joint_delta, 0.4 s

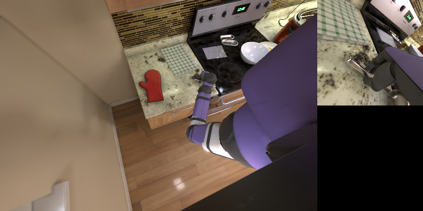R joints 128 2 105 7 -65 -3, -314 -392 933, -5 -5 -100, -68 -73 7, 7, tips 15 34 122, 24 56 122, 6 55 123, -9 32 78, -19 32 70. Torso joints 479. Base. Camera 179 -52 1657, -13 -34 -93, -93 37 0

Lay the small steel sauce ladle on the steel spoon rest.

R501499510496496503493t502524490i498490497m499489495r500499496l502499497
